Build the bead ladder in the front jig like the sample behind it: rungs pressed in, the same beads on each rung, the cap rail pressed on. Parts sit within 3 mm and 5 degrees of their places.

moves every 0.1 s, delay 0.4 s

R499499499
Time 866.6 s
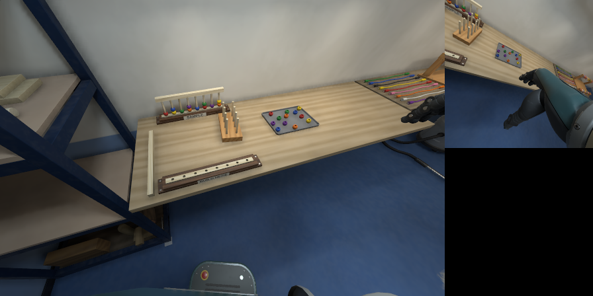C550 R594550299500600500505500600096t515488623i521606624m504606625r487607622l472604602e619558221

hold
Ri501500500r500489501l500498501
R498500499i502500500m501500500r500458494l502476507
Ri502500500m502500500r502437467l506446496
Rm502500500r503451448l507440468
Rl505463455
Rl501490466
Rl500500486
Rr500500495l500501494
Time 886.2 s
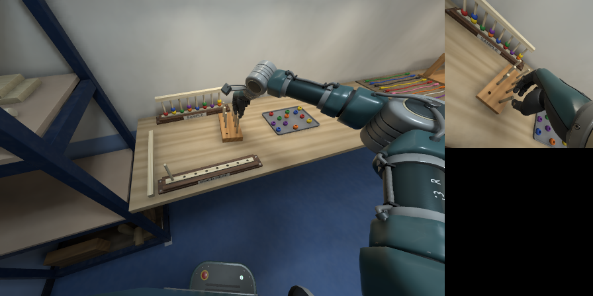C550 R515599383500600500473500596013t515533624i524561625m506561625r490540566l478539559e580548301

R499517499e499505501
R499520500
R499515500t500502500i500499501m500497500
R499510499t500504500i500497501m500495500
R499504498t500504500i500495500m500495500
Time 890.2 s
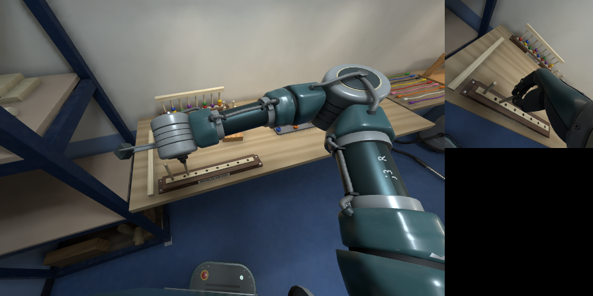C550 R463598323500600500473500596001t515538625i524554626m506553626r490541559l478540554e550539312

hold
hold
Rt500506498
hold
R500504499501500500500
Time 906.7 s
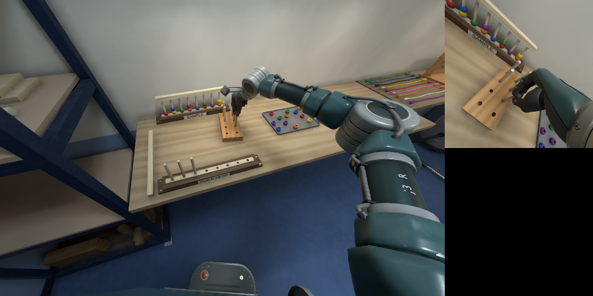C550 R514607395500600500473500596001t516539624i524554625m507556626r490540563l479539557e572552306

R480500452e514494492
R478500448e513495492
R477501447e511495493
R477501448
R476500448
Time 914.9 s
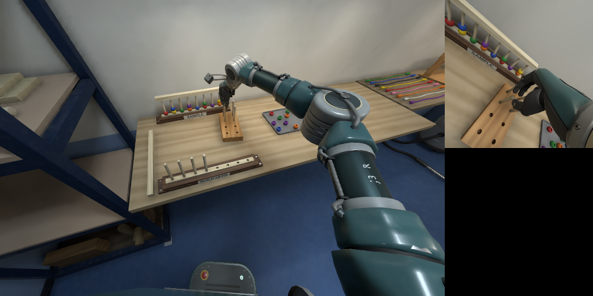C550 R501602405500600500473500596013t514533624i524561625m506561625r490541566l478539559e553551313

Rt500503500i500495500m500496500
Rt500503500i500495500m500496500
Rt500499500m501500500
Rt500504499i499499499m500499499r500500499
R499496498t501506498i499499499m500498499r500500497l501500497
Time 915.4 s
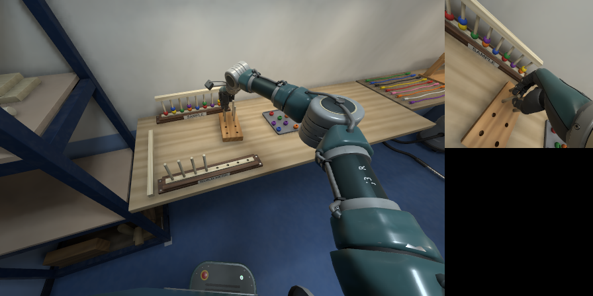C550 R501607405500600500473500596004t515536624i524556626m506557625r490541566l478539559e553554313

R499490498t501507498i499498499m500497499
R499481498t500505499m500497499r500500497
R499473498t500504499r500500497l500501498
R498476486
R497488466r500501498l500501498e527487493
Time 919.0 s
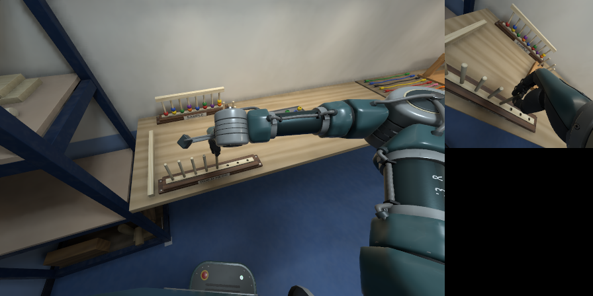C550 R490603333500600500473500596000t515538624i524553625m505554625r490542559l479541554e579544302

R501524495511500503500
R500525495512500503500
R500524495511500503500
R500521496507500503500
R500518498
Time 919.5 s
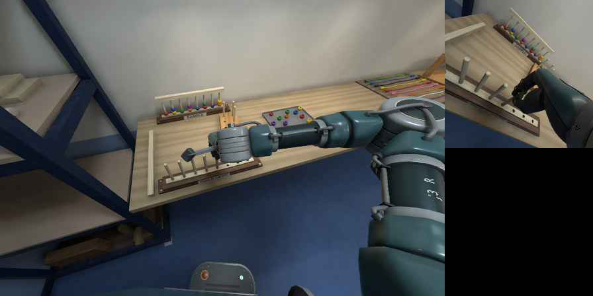C550 R490608333497599511473489596000t515538624i524553626m506554624r490542559l479541554e580550302

R499517499e499508500
R499518499t500504499i500498499m500498499e498509500
R499521499t500501500i500499500m500499500e500513499
R500524499t500500499i500501500m500501500e500513499
R501522499t500499500i500502500m500501500e500510499
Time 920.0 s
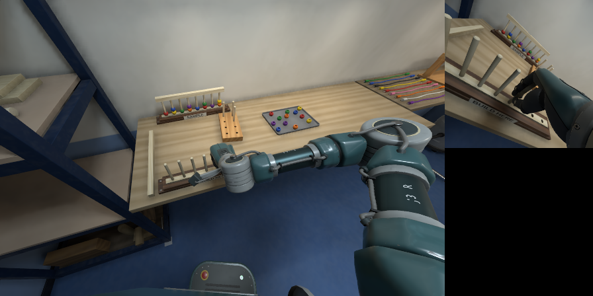C550 R491619332492597525474474593001t515538624i524553626m507555625r490542559l479541554e581560301

Rt500499500i500503500m500502500e499508499
Rt500498500i500504500m500503500
Rt500498500i500504501m500503500
Rm500503500
R501513499t501500500i500502500
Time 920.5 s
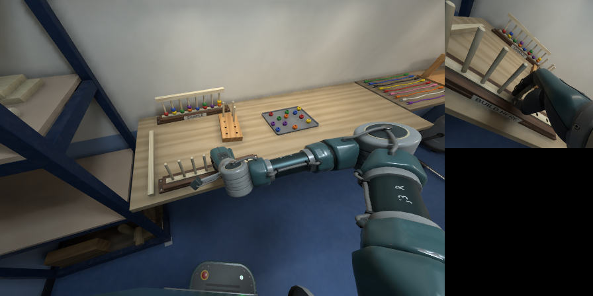C550 R490623333492596527474472592004t515535624i524553625m507556625r490542559l479541554e581563303

R501503499t501501500
R501488499
R500469499499500499500t500501500i499500500
R500456499497500498500
R499453500492500497500i500503500r500500502l500500502
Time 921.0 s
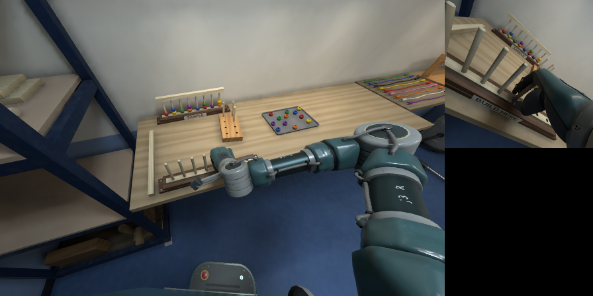C550 R490623332492596526474472593011t515533624i524558626m507561625r490542559l479541554e581562302

R499458503487500496500t500499500i501502500r500499504l500499504e497458498
R499462507484500495500r500499504e494460498
R502471518486500495500r500499503l501499503e498471497
R507484535491500497500r500500502
R513496548496500499500r500500502
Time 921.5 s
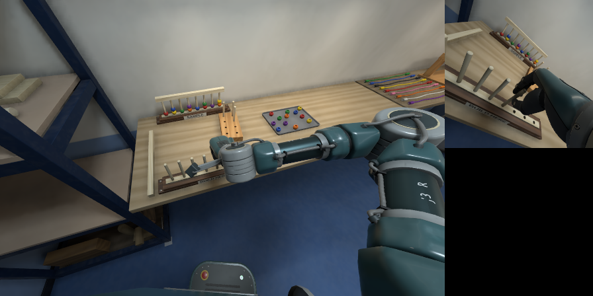C550 R491605332495598517474482595011t515534624i523560626m507561625r490542560l478541555e582547301

R515502554l500500501
R515504555500500500500t500499500e497506503
R514504555
R514503554
R515504554
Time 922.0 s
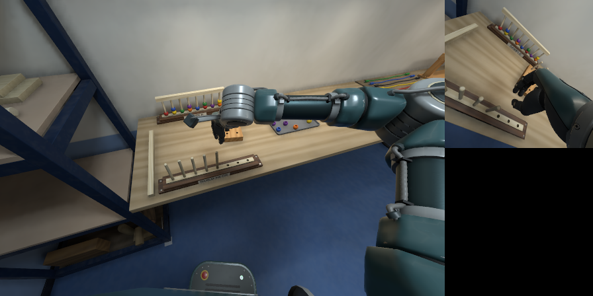C550 R495595345500600500473500596012t515533624i524561626m507561625r490541565l479539559e581541300

R515504555
R514504555e479509512
R513504553e474507513
R513503550
R511503542
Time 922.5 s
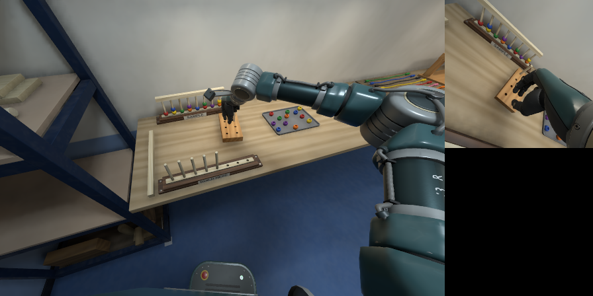C550 R504598377500600499473500596013t515533624i524561626m507561625r490541566l478539560e576546304

R508502531
R504501517
R501500506
hold
R499500498500500500500
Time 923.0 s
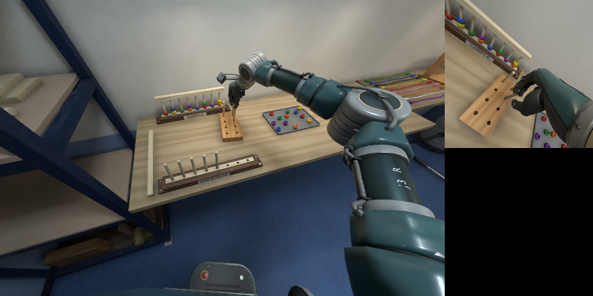C550 R512599401500600500473500596013t515533624i524561626m507561625r490541566l478539560e564549309

hold
R499500499
hold
hold
R498507498
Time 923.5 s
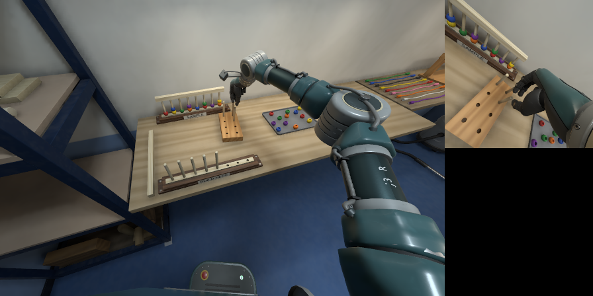C550 R513599406500600500473500596013t515533624i524561626m507561625r490541566l478539560e560550311

R499515499
R499519499
R499516499t500502500i500496499m500498500
R498510498t500504500i500494499m500496500
R499503498i500495500m500496500
Rt500504500i500496500m500495500
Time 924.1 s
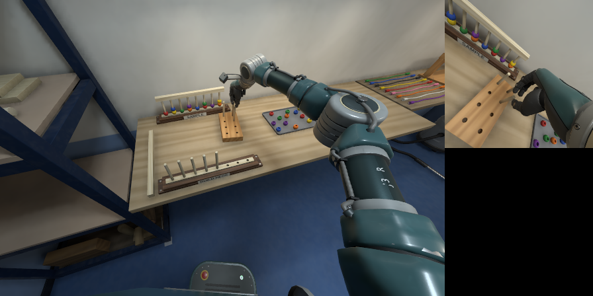C550 R513603406500600500473500596013t515533624i524561626m507561625r490541566l478539560e560552311

Rt500503500i500496500m500495500
R499500499t500499500i499495500m500498500
Rt500504499i499499500m499499499l500500499
R499499499t500506498i499500499r500500497l501500497
R499494498t500507498i500499499m500498499
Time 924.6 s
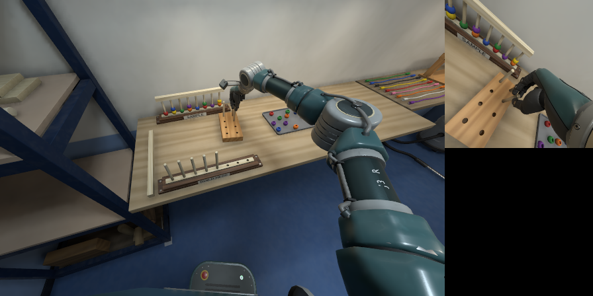C550 R513607406500600500473500596004t515536624i524554625m507556625r490541566l478539560e560554311

R499487498t500505499r500500497l501500497
R499477498t500504499r500501497l500501498e498487500
R499472495
R497479479i499498499
R496493460
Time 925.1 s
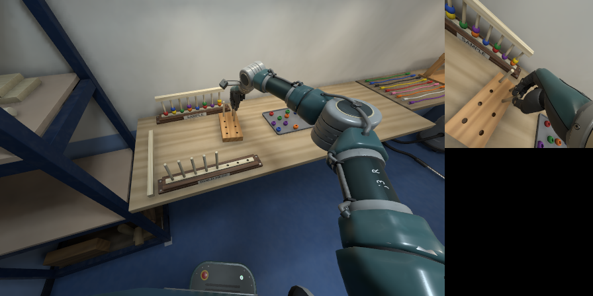C550 R513607406500600500473500596002t515538624i524554625m506555625r490541563l479539557e560554311

R496500448
R495501444t500505499m499496499e534491483
R494501443i499497499r500500499l500500499
R493501443
R494501443m500497498r500500499
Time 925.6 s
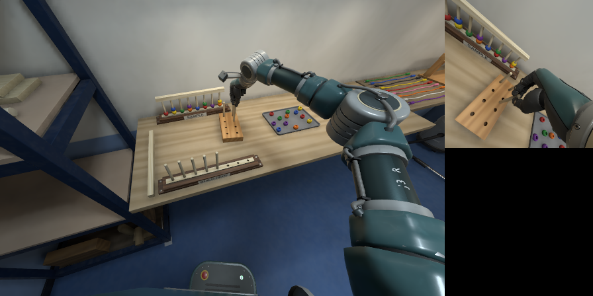C550 R512598398500600500473500596002t515538624i524553625m507555625r490542561l479540555e568548308

R494501443e521497485
R494501443e518496486
R493501444e514495488
R494501447
R494501452
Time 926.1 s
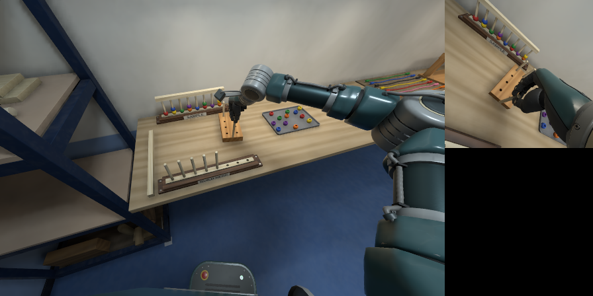C550 R509598369500600501473499596001t515537624i524553625m506555626r490541560l478540554e584545299

R495501462
R496500474
R498500487
R499500495
hold
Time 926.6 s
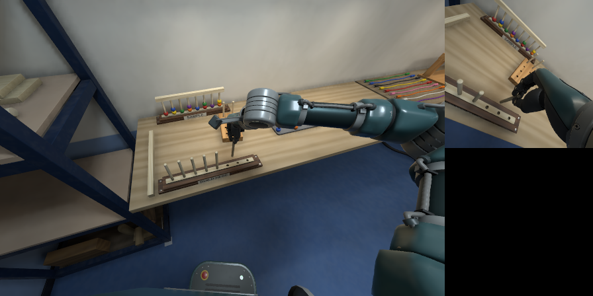C550 R506598342499600501473499596001t515537624i524553625m506555625r490541560l478540554e592543292

hold
R490503498
R483506498
R485507498
R494505499
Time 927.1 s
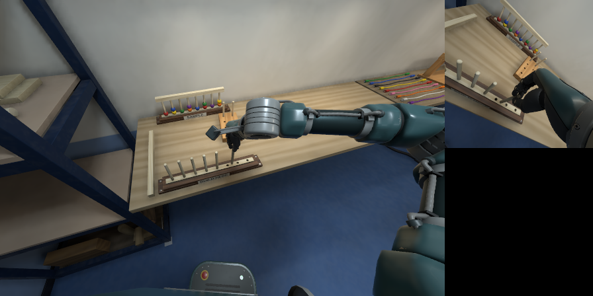C550 R506598335500600500473500596001t515537624i524553625m506555625r490541560l478540554e593543292

R499506499e499499500
R500508499t500506498i500499500l500500499e499500500
Rt499505498m500498499e500502500
hold
R499502499i499497499
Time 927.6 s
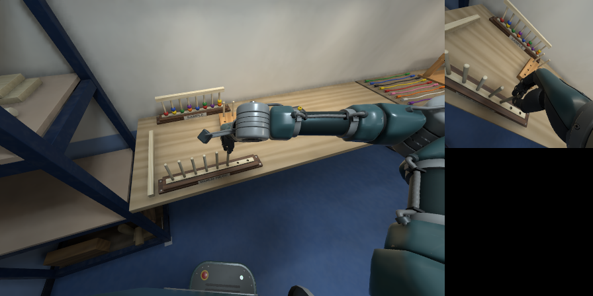C550 R501601335500600500473500596001t515537624i524553625m506555625r490541560l478540554e589544295

hold
R499503498501500500500
R500510498505500501500
R500519498509500502500
R500524498511500503500
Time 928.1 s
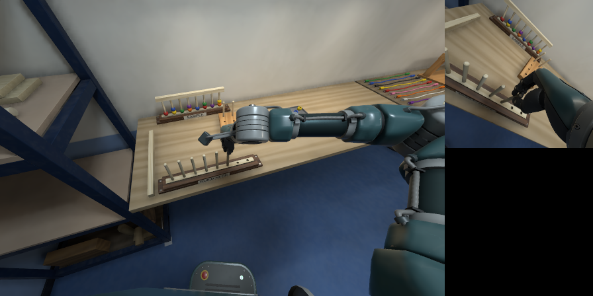C550 R501603335500600500473500596001t515538624i524553625m506555625r490541559l478540553e589544295

R499524498511500503500
R500524497512500503500
R500524497511500503500t502505499
R499521497507500503500
R499518499e501513498
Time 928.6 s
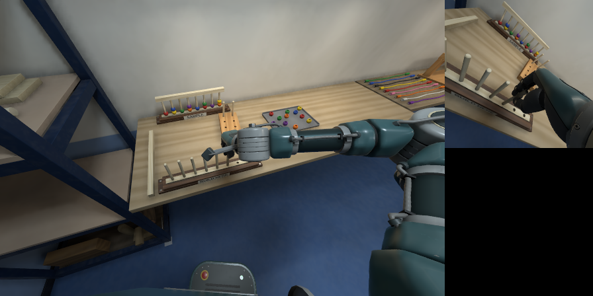C550 R501610335497599513473487595001t514538624i524553625m506554625r490541559l478540553e590550295

R499517499e498507500
R499518500t501504499i499498499e500510499
R499521499t500502500i500499500m500499500e499513499
R500523499t499500500i500501500m500501500
R501523499t500500499i500502500m500502500
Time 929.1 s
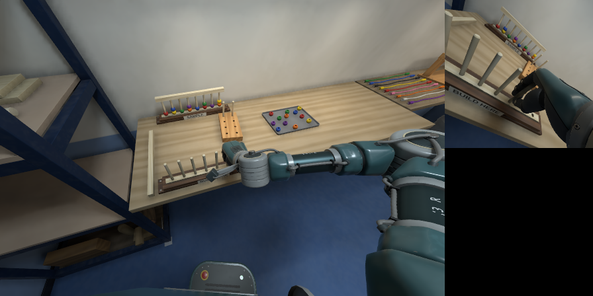C550 R501619335493597525474474593001t514538624i524553625m506554625r490541559l478540553e592561294

Rt500499499i500503500m500502500
Rt500499499i500504500m500503500
Rt500497500i500505500m500504500
Ri500504500m500504500
R501512499t500499500i500503500
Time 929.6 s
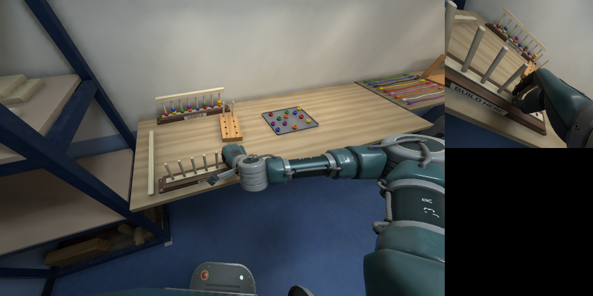C550 R501623336492596527474472592005t514535624i524555625m506557625r490541559l478540553e592564295

R501502499t500501500
R501486499t500501500
R500469499e503477499
R499457499497500498500m500499500
R498454500493500497500t501500500i500501500r500500502l501499502
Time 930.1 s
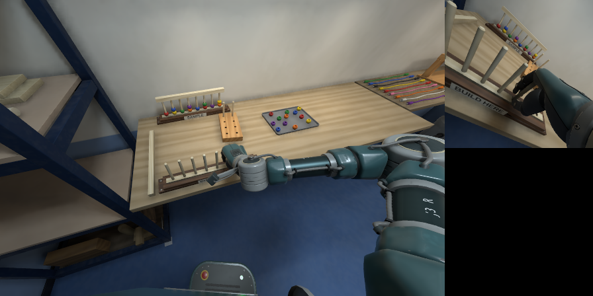C550 R501623336492596526474473593013t514533624i524560625m506561625r490541559l478540553e592564294

R498459501488500496500r500499505l501498503
R498465502486500495500l501498503
R498473502487500496500t500499500r500499503l500500502
R498481501490500497500m500501500r500500502l500500502e494480501
R498485500493500498500r500500502
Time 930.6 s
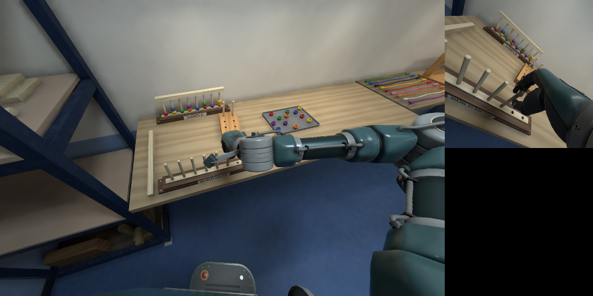C550 R502603335496599516473484595012t514533624i524561625m506560625r490541562l479539555e592548294

R498485499l500500502
R499489499
hold
R499499499
hold
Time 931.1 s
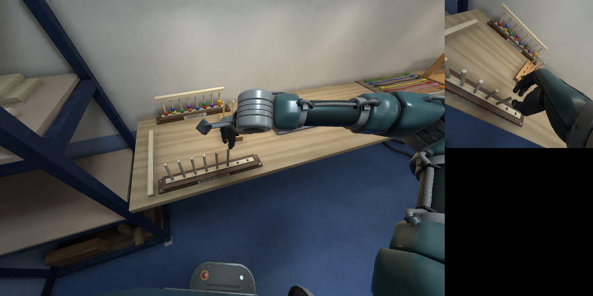C550 R501593335500600500473500596013t514533624i524561625m506561625r490540566l479538558e589539294

hold
B500498502
B499492509
B499484518
B499475528
B499467535
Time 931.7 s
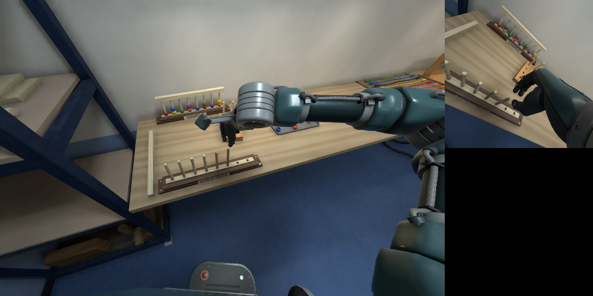C550 R501591335500600500473500596013t514533624i524561625m506561625r490540566l478539559e589538294

B498461543
R500500499 B498456549
B498451554
B499448557
B499446560
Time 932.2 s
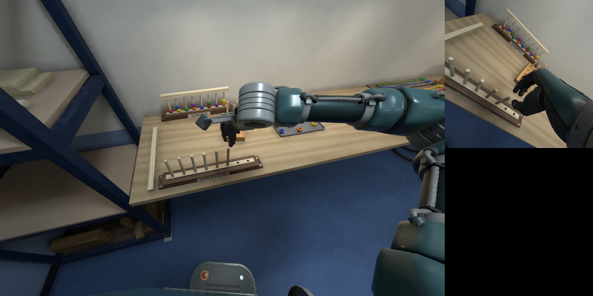C550 R502591335500600500473500596013t514533624i524561625m506561625r490540566l478539559e590538294

B499445561
B498445560
B498447558
B499451555
B499455551
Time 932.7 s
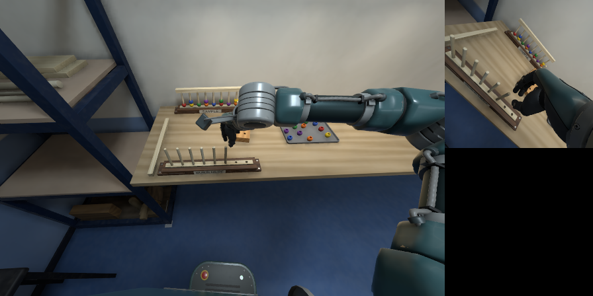C550 R502591336500600500473500596013t514533624i524561625m506561625r490540566l478539559e589538294

B499460544
B498466537
B498473530
B499481522
B499489513
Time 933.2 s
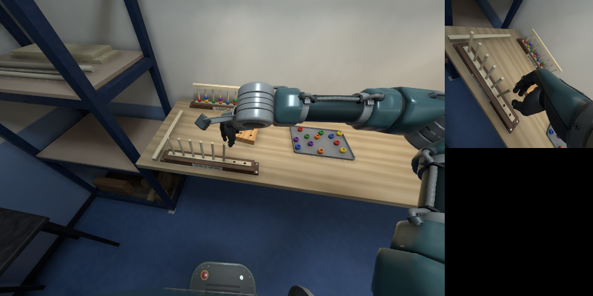C550 R501591336500600500473500596013t514533624i524561625m506561625r490540566l478539559e588538294

hold
hold
hold
hold
hold
